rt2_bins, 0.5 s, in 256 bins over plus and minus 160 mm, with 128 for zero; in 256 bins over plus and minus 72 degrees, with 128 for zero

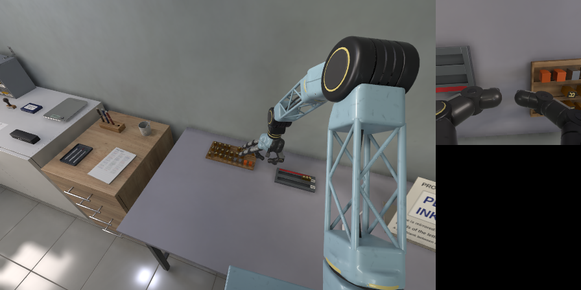R 728 162 828, -1 4 -100, 17 98 4, 16, tips 0 -21 158, 30 125 157, 0 18 160, -30 125 157. Camera 18 224 1645, 67 17 -72, 25 -97 0

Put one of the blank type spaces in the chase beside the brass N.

0 134 193 125 131 127 62 228 128 128 128 128 128 128 128 128 128 128 128 128
